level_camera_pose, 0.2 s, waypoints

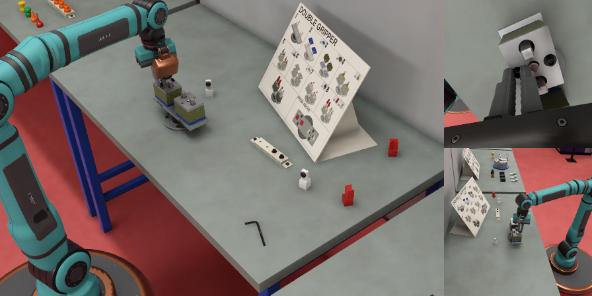R -266 997 1615, 0 100 0, 91 0 42, 8. Base. Camera 1119, -5 62 79, 100 8 0
R433749654500600500591500542008 B500500500

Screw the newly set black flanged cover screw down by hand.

R433749654500600500589500454000 B500501500
